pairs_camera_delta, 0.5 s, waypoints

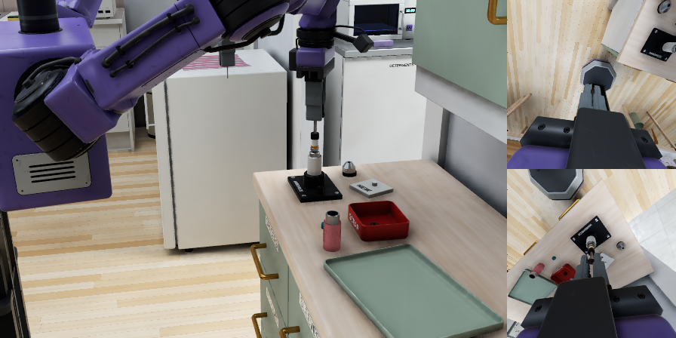R 113 -104 1123, 3 93 37, 32 -36 88, 11. L -55 -227 1276, 2 93 36, 29 34 -89, 5. Base. Camera 467, -2 -93 -36

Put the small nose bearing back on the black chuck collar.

R: position x=+0 y=+10 z=+4 rotation rx=+1.2 ry=+64.0 rz=+25.4 grip=-11 | L: position x=+1 y=+0 z=+0 grip=-5 | base forward=+0 left=+0 turn_left=+0.0
